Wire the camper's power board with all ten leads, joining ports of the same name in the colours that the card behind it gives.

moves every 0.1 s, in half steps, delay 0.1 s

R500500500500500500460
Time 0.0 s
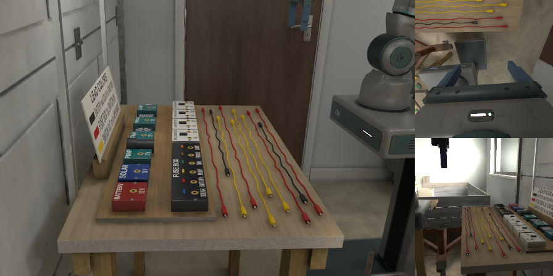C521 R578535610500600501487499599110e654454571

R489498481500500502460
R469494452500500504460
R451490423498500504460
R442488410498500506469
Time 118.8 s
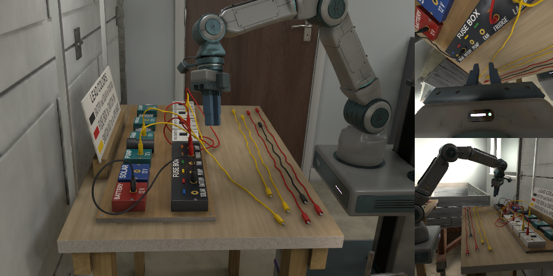C521 R507583491508593463558526577022e582515547

R557512426480520469500
R555520428480520469500
R554528430482520469500
R552538433482520469500
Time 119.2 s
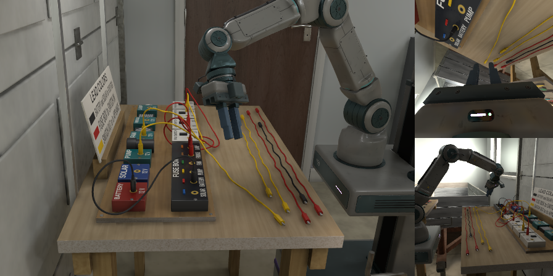C521 R519586475521583449574521564022e581516546

R550546437480520471500
R546556443480522471500
R543562449482520471500
R541564453484518473500
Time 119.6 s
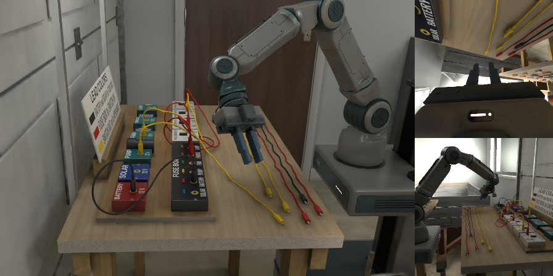C521 R530595462529569434586511550022e579518544

R535562458486516477500
R522540474
R509514491498502496500
R502498500
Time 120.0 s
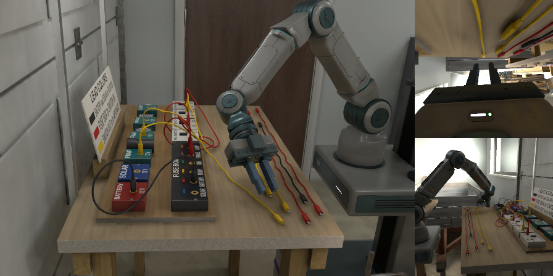C521 R537607453532558425591502540022e573523542

hold
R500502496500502500500
R510512475500506500500
R521522453500512500500
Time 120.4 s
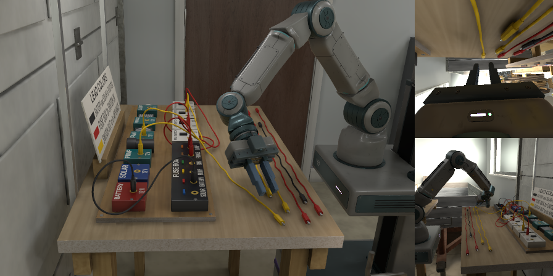C521 R537607453532558425592502540022e573523542

R523530448500512500500
R516532463500510500500
R509532477
R505528488
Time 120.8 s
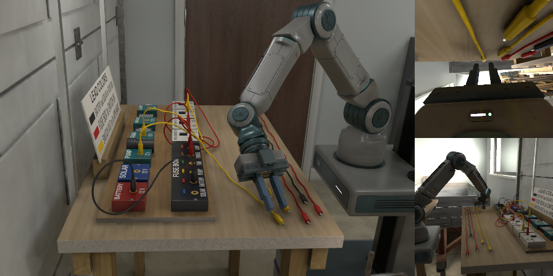C521 R540613444526557423594501533022e573525538

R502518496
R500508500
R500504500
R500504500500500500478
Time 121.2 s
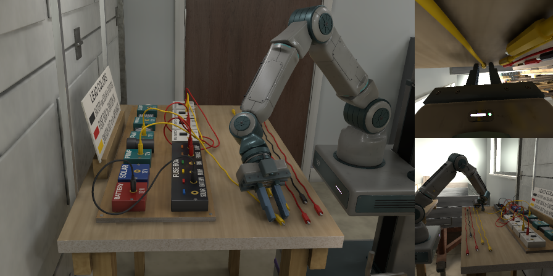C521 R541617442526557422595502533022e571527537

hold
hold
hold
hold
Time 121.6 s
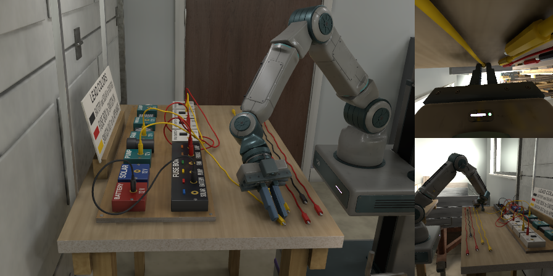C521 R541617442526557422594501533011e571527537

hold
R492470507505496508500
R487438515509492513500
R484412529513486521500
R477412544516482525500
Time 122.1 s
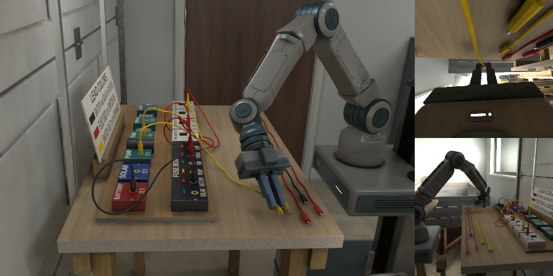C521 R540609444525562426593506536011e575523538

R469412554518480527500
R468416560518478527500
R466428564520478527500
R463438573520480527500
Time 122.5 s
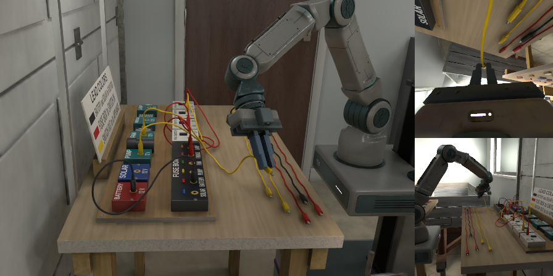C521 R534591456521575438584518551011e585515541

R459452579518480527500
R457462583518480527500
R456478587520480529500
R458486587520480529500
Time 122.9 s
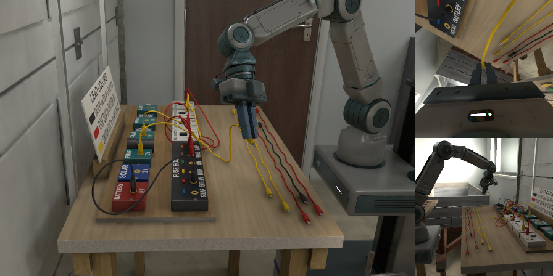C521 R525581473513587452572525565011e590511545

R458492589518480527500
R456494589518480527500
R458496589520480529500
R458498589520480529500
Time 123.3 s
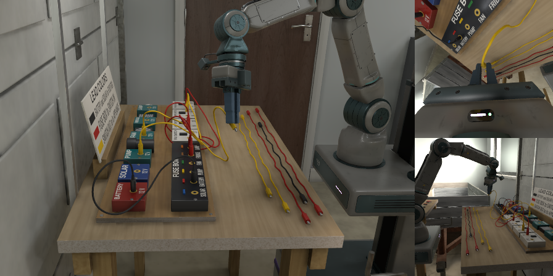C521 R516579491501594465556529578011e593509549

R460496587520480527500
R458496587518480527500
R458496589518480529500
R460496589520480529500
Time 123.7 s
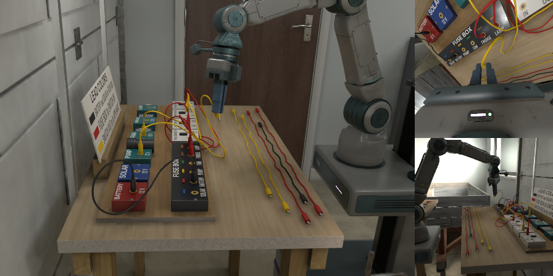C521 R508579510486596477538526589011e596507553

R462498589520480529500
R460498589518480529500
R460500589518480527500
R460502587520480527500
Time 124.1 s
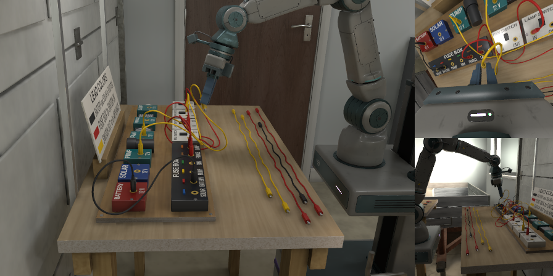C521 R499578529469594487519520596011e600505557

R462512587520480529500
R465526584518482529500
R474550568518482529500
R481572549518482527500
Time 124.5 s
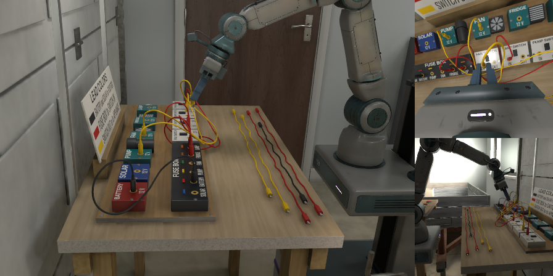C521 R492582546452588494503508600011e602504561

R492582527513486519500
R499578510507492512500
R500548502
hold
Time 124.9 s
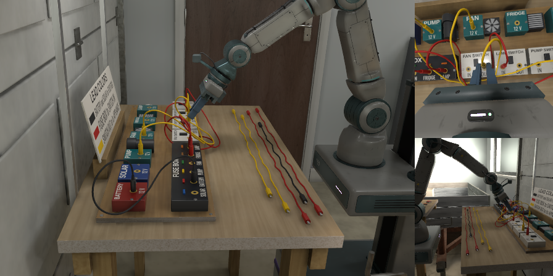C521 R490598551442582496493500600011e599505561

hold
hold
R500512500
R500524500
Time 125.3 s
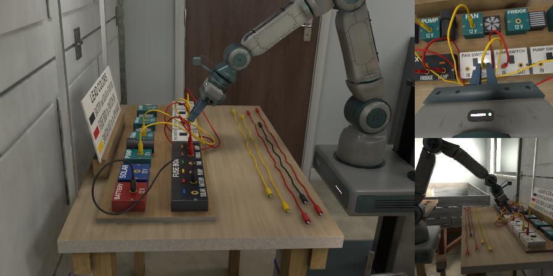C521 R490599551442581496493500600011e598505561

R500526500
R502518500
R502514500
R500514500
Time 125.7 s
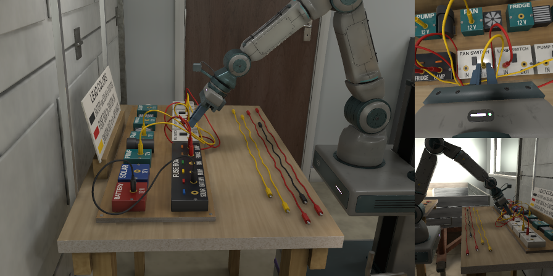C521 R490603551442581496493500600011e596506561

R500514500502500498500
hold
hold
R500516500
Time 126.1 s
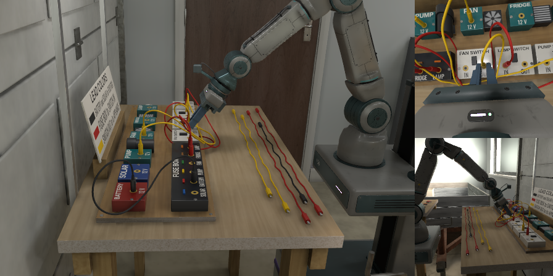C521 R490604551442581496493499600011e596506560

R500522502
R500528502
R502532502
hold
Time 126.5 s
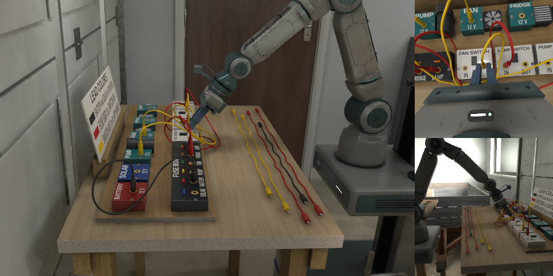C521 R490605551441580496493500600011e595507560

hold
R502510500
R502500500
R502498500
